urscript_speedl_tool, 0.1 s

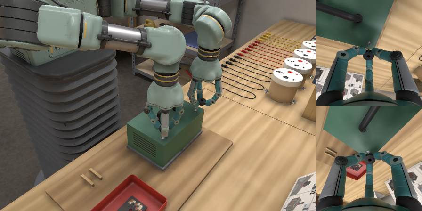R 26 467 526, 0 100 0, 87 0 -50, 21, tips 0 -18 146, 18 10 147, -14 9 146. L 146 465 655, 0 100 0, -12 0 99, 20, tips 0 16 146, 16 -9 146, -18 -10 146. Base. Camera 632, 1 60 80, 100 -2 0

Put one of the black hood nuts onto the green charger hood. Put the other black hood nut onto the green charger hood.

speedl(in_tool([0.003, 0.006, 0.022, 0.00, 0.00, 0.00]), a=5) # right
rq_move(245) # right
set_thumb([0.000, 0.000, 0.000]) # right
set_index([0.000, 0.000, 0.000]) # right
set_middle([0.000, 0.000, 0.000]) # right
speedl(in_tool([0.010, 0.012, 0.049, 0.00, -0.01, -0.07]), a=5) # left
rq_move(245) # left
set_thumb([0.000, 0.000, 0.000]) # left
set_index([0.000, 0.000, 0.000]) # left
set_middle([0.000, 0.000, 0.000]) # left
set_base([0.000, 0.000, 0.00])
